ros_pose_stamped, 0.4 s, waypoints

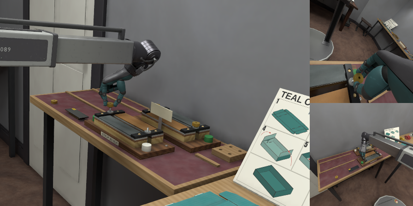R 636 289 95, -5 2 -100, -90 44 5, 18, tips 16 31 121, 24 65 123, 6 63 123, -8 29 64, -17 31 56. Base. Camera 200 -1090 527, 39 88 -28, 92 -38 9
pose: {position: {x: 0.6357, y: 0.2895, z: 0.0947}, orientation: {x: 0.528, y: -0.849, z: -0.020, w: 0.018}}
gripper: {position: 0.0181}
thumb: {thumb_x: 0.0156, thumb_y: 0.0307, thumb_z: 0.1213}
index: {index_x: 0.0242, index_y: 0.0647, index_z: 0.1230}
middle: {middle_x: 0.0060, middle_y: 0.0630, middle_z: 0.1227}
ring: {ring_x: -0.0078, ring_y: 0.0289, ring_z: 0.0640}
little: {little_x: -0.0172, little_y: 0.0312, little_z: 0.0564}
base: {forward: 0.0000, left: 0.0000, turn_left: 0.000}

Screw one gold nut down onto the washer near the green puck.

pose: {position: {x: 0.6357, y: 0.2871, z: 0.0898}, orientation: {x: 0.528, y: -0.849, z: -0.022, w: 0.019}}
gripper: {position: 0.0030}
thumb: {thumb_x: 0.0176, thumb_y: 0.0459, thumb_z: 0.1162}
index: {index_x: 0.0229, index_y: 0.0560, index_z: 0.1206}
middle: {middle_x: 0.0064, middle_y: 0.0562, middle_z: 0.1201}
ring: {ring_x: -0.0081, ring_y: 0.0291, ring_z: 0.0628}
little: {little_x: -0.0167, little_y: 0.0312, little_z: 0.0572}
base: {forward: 0.0000, left: -0.0001, turn_left: 0.000}
